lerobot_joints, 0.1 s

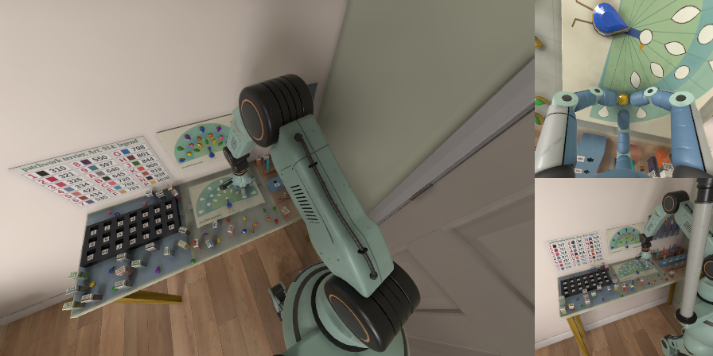R joints -10 43 99 -2 31 25, 493 94 820, 0 0 -100, 97 -23 0, 21, tips 0 -19 133, 16 9 132, -16 9 132. Torso joints 290. Base. Camera 38 180 1532, 54 -25 -81, -42 -91 0
{"j1.pos": -10.3, "j2.pos": 43.3, "j3.pos": 99.0, "j4.pos": -2.4, "j5.pos": 30.9, "j6.pos": 25.3, "grip.pos": 15, "thumb_x.pos": 0.0, "thumb_y.pos": -18.8, "thumb_z.pos": 132.6, "index_x.pos": 15.9, "index_y.pos": 9.2, "index_z.pos": 132.5, "middle_x.pos": -16.3, "middle_y.pos": 9.1, "middle_z.pos": 132.5, "t1.pos": 290.3, "forward.pos": 0.0, "left.pos": 0.0, "turn_left.pos": 0.0}

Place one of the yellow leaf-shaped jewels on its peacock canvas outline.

{"j1.pos": -10.3, "j2.pos": 42.4, "j3.pos": 99.6, "j4.pos": -2.4, "j5.pos": 31.2, "j6.pos": 25.2, "grip.pos": 15, "thumb_x.pos": 0.0, "thumb_y.pos": -18.5, "thumb_z.pos": 132.2, "index_x.pos": 15.6, "index_y.pos": 8.9, "index_z.pos": 132.1, "middle_x.pos": -16.3, "middle_y.pos": 9.2, "middle_z.pos": 132.1, "t1.pos": 290.3, "forward.pos": -0.2, "left.pos": 0.1, "turn_left.pos": 0.0}
